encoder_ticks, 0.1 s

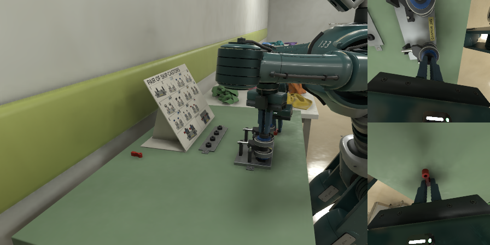R joints 85 32 -115 136 -102 95 -153, 233 -181 867, -7 -39 -92, 99 -17 0, 11. L joints 98 37 -97 139 92 -84 -8, 266 104 970, 1 0 -100, -94 34 -1, 9. Torso joints 400. Base. Camera 213 946 1290, 34 -88 -34, -94 -35 -4
3021,2413,741,3599,885,3129,305,11,3164,2474,942,3633,3097,1098,1953,9,400,0,0,2048

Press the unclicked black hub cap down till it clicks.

3024,2414,745,3595,892,3129,298,0,3143,2476,919,3632,3062,1111,1952,9,399,0,0,2048
